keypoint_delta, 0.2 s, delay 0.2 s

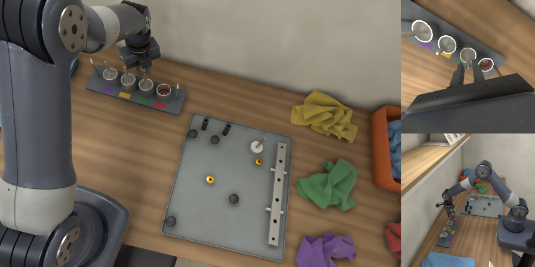R -119 686 494, 0 100 0, 86 0 51, 22. Base. Camera 812, 10 92 38, 99 -11 0

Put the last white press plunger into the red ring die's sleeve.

R554467471492501497506501505 B500500500
